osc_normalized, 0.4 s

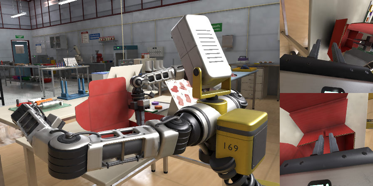R 446 -60 78, -8 2 -100, -100 3 8, 16. L 454 350 104, 21 -69 -70, -2 -71 70, 33. Base. Camera -320 743 432, 68 -71 -18, -73 -68 -3

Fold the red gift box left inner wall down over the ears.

[0.000, 0.000, 0.000, 0.000, 0.000, 0.000, 0.65, 0.055, -0.048, -0.134, -0.091, -0.015, -0.004, 0.39, 0.000, 0.000, 0.000]
